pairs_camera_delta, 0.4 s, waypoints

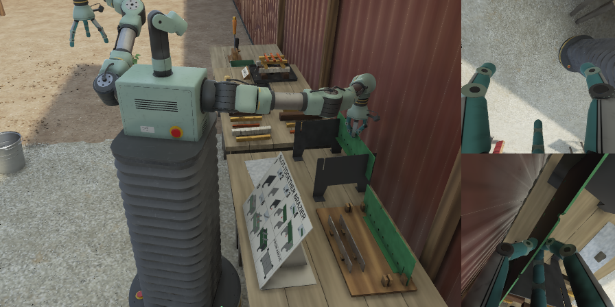R 542 -85 1716, 1 83 55, -99 9 -12, 0, tips 0 -9 146, 5 4 146, -5 4 145. L -630 -507 1735, 1 84 55, 98 9 -17, 142, tips 0 82 147, 71 -41 147, -71 -41 147. Base. Camera 1075, -2 -83 -55

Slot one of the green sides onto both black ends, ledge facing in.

R: position x=-2 y=+4 z=+5 rotation rx=+0.0 ry=+0.1 rz=-0.1 grip=+33 thumb thumb_x=+0 thumb_y=+26 thumb_z=-18 index index_x=-29 index_y=-19 index_z=-29 middle middle_x=+29 middle_y=-18 middle_z=-27 | L: position x=-1 y=+0 z=+0 rotation rx=+0.0 ry=+0.0 rz=-0.1 | base forward=+0 left=+0 turn_left=+0.0
